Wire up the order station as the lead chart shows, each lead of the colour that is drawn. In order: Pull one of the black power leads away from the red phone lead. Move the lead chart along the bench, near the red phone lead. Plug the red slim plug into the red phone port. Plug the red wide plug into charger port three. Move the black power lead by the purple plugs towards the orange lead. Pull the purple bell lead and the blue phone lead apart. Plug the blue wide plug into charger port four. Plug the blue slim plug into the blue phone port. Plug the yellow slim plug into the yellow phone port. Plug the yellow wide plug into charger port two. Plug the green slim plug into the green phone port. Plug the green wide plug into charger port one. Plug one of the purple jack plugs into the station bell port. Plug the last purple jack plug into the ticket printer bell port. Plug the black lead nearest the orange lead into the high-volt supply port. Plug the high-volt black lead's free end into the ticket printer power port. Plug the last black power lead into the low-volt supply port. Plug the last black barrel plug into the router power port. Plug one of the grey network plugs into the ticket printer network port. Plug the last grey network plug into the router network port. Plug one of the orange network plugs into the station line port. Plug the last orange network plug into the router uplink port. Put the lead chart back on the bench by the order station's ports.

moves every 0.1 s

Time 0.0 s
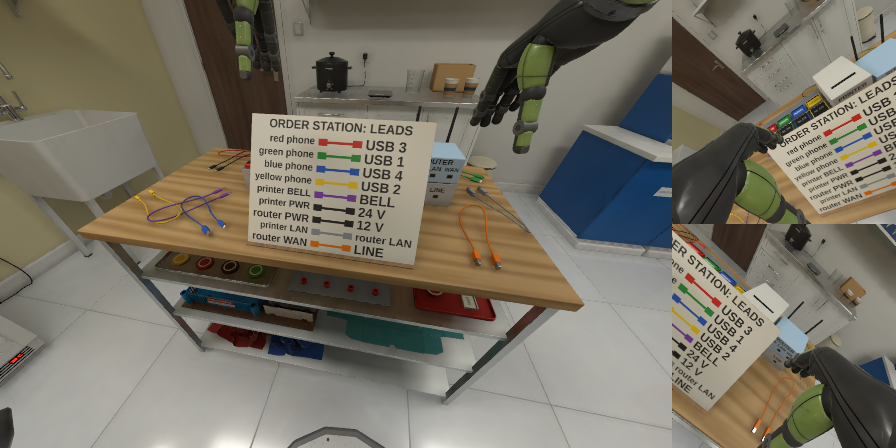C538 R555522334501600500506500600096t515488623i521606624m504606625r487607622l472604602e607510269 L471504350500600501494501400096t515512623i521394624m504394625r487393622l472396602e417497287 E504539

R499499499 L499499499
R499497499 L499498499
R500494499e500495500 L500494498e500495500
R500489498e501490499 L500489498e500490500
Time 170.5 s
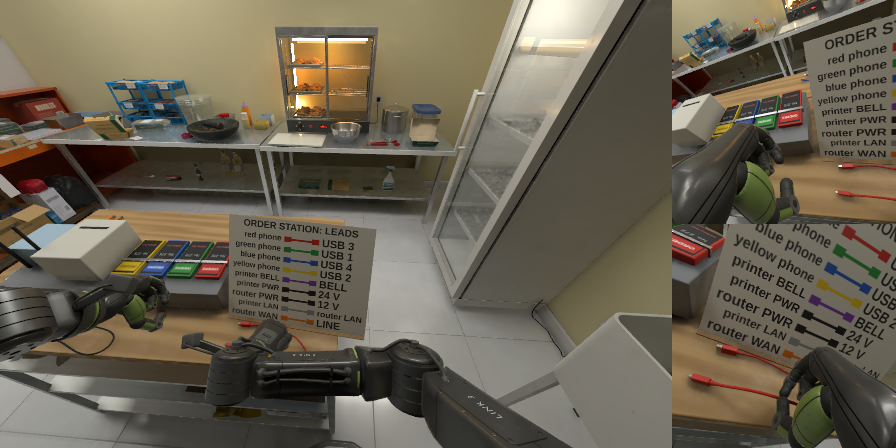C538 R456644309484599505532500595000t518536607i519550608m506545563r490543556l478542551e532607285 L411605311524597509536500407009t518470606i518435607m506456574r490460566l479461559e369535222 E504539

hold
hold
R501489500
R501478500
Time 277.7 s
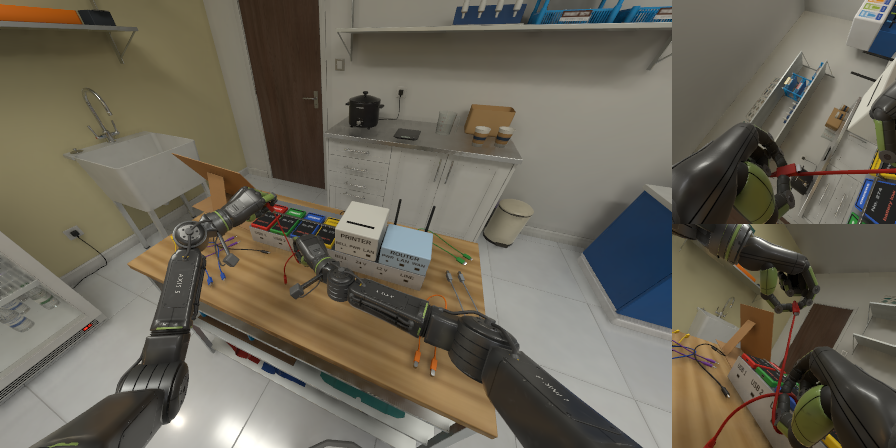C538 R467626373454570554468430563000t519540605i520551606m507545562r490543556l478542551e562602292 L450591388536549580439576481000t515465606i519444608m507455563r490457556l478458551e419616278 E504539

hold
hold
hold
hold
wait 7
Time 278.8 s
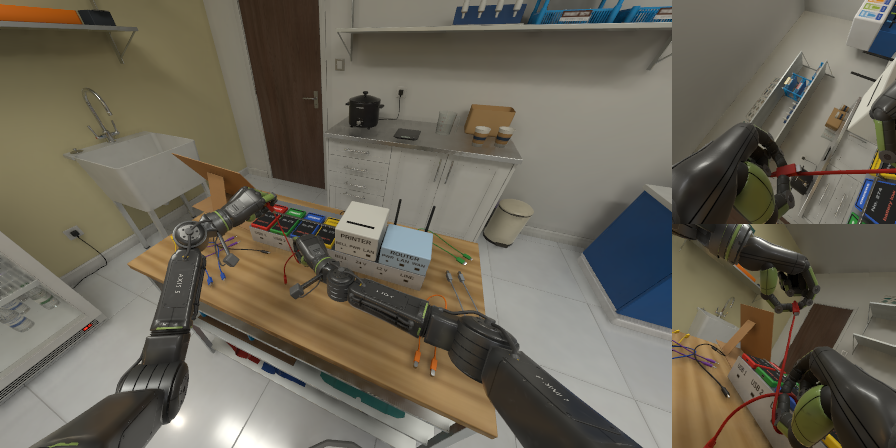C538 R467626373454570554468430563000t519540605i520551606m507545562r490543556l478542551e562602292 L450591388536549580439576481000t515465606i519444608m507455563r490457556l478458551e419616278 E504539

hold
Le488495499
L502498499e475491497
Le471488497
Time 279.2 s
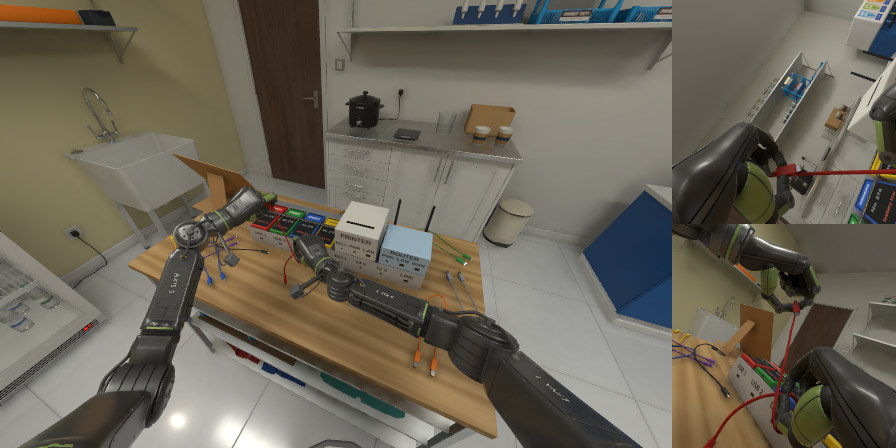C538 R467626373454570554468430563000t519540605i520551606m507545562r490543556l478542551e562602292 L450591388536549580438576480000t515465605i519444608m507455563r490457556l478458551e414614277 E504539

Le473486498
Le474484499
L500499499501498498500
L499499500501496496500e498501497
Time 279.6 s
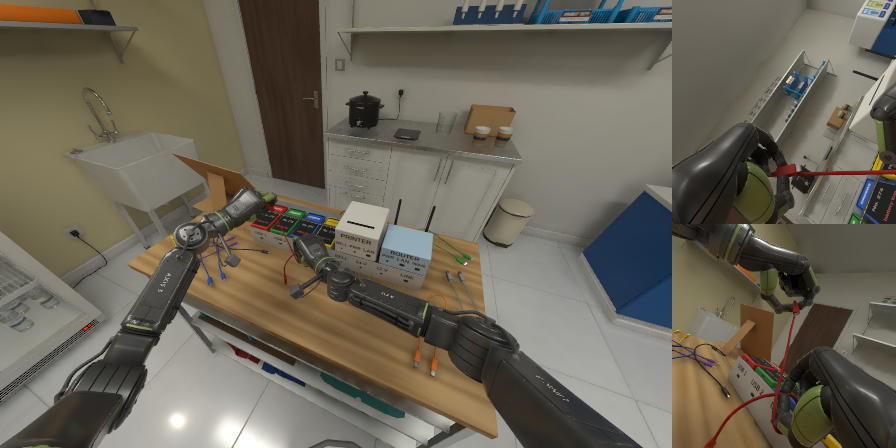C538 R467626373454570554468430563000t519540605i520551606m507545562r490543556l478542551e562602292 L450592388535548581441578480000t515465605i519444608m507455563r490457556l478458551e404609276 E504539

L498498501502494493500
L496499503503491490500
L494500503504489489500
L492502503503488488500t505479488i504520486
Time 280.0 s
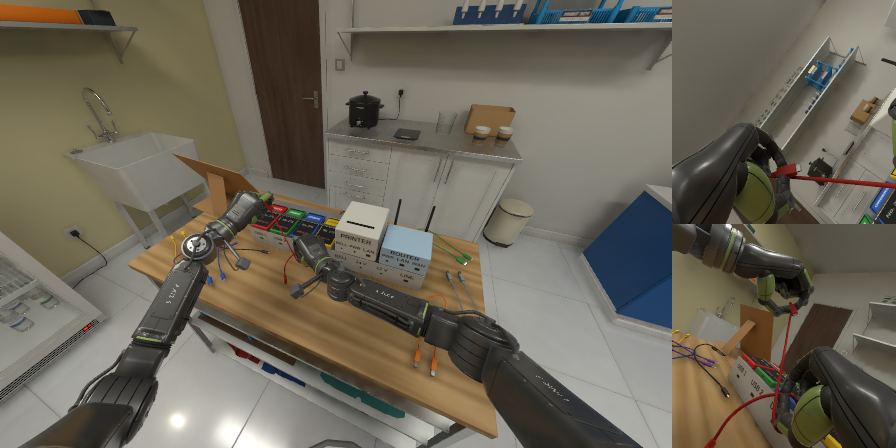C538 R467626373454570554468430563000t519540605i520551606m507545562r490543556l478542551e562602292 L447592390530539587456586476000t515465606i519444608m507455563r490457556l478458551e409614273 E504539

L489504502502487488500
L488506501501486488500
L487508500500486488500
L485511498500486489500
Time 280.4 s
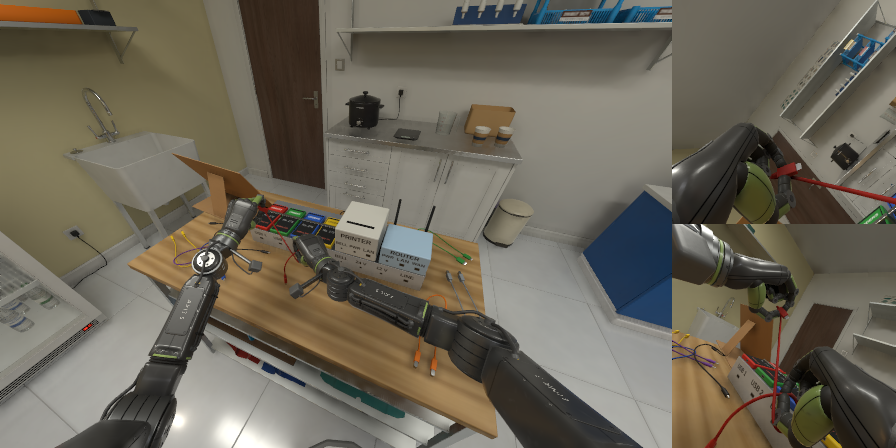C538 R467626373454570554468430563000t519540605i520551606m507545562r490543556l478542551e562602293 L441596391518534592478593470000t516465606i519444608m507455563r490457556l478458551e417621268 E504539

L484513497499486490500
L484515496497486490500
R501501499 L483518494496485490500
R500504499 L482521492496485490500
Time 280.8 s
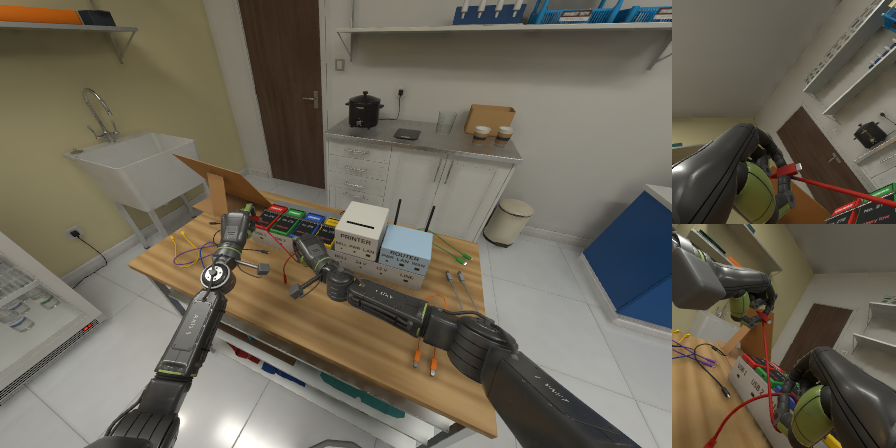C538 R466627373454570554468430563000t519540605i520551606m507545562r490543556l478542551e562602292 L433604389503537593500593463000t516465606i519445608m507455563r490457556l478458551e419624262 E504539

R499506499 L483522491495486490500
R500507499 L486522491494486491500
R500506499 L487520493493486491500
R500506500 L489516495492486491500e501500500
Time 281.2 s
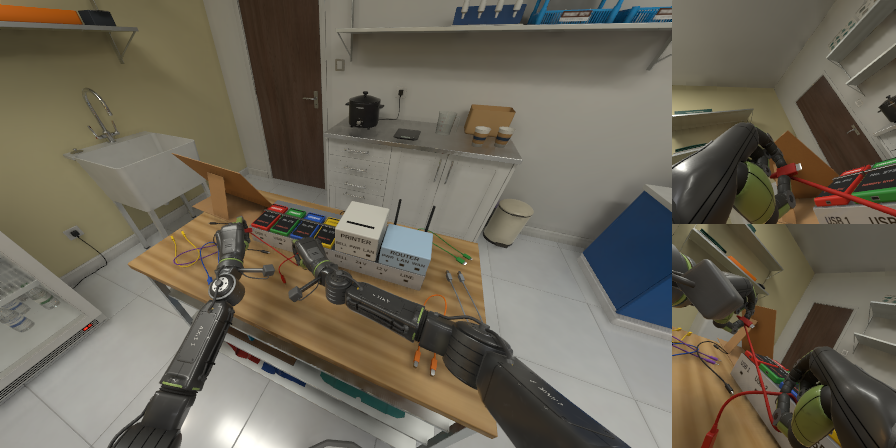C538 R466630373454570554468430563000t519540605i520551606m507545562r490543556l478542551e560604291 L426614385490546589522588457000t516465606i519445608m507455563r490457556l478458551e422626258 E504539

R500506500 L492512496492487490500
R499507500 L493510497492487490500
R500508500 L494509498492488490500
R500507499 L494508498492488490500
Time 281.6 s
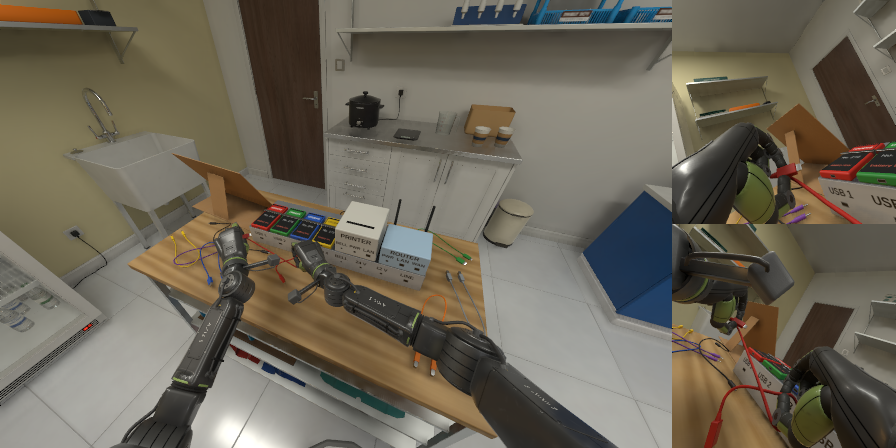C538 R465633374454570554468430563000t519541605i520549606m507545562r490543556l478542551e557606289 L422620384483558580544577454000t516465606i519445608m507455563r490457556l478458551e425627260 E504539

R500507499e495503498 L494507499491487490500
R499505500t502518488i504483488 L496507499491488490500e511497515
R499505500 L496506499492488490500e505495516
R498506499 L495506499492488490500e502493518
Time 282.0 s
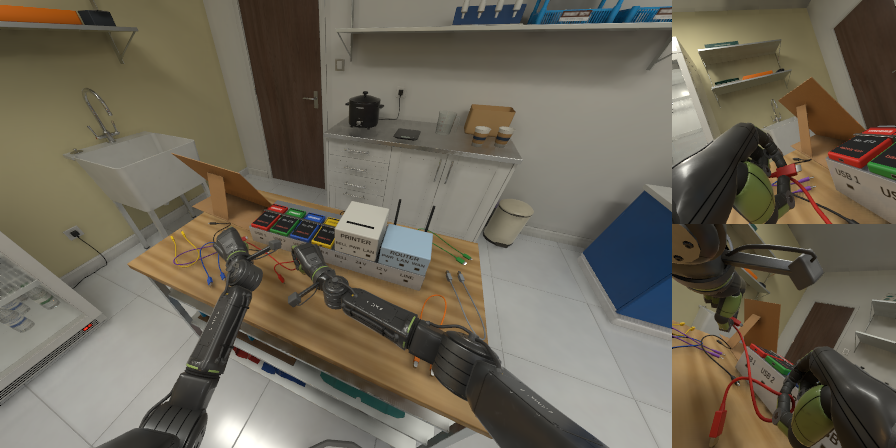C538 R464636374454570554468430563000t519540605i520549606m507545562r490543556l478542551e555607288 L419624383479570568563563455000t515465606i519445608m507455563r490457556l478458551e429626265 E504539

R498506499 L496507500491488490500e502492520
R499505500 L496506500491487490500e502490522
R500506500 L496507501491487490500e502489522
R499505499 L496508502492488490500e501488522
